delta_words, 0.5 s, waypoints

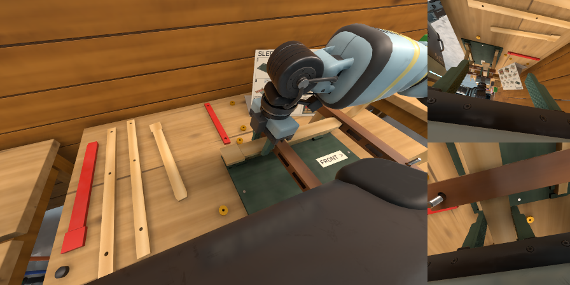R 133 326 248, 0 100 0, 34 0 -94, 42. L -440 143 89, 67 71 24, -34 0 94, 96. Base. Head -20 52. Camera 516, 0 79 62, 100 0 0

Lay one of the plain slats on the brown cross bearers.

R right 7 away 3 tipaway 0 close 10 L right 0 B500500500
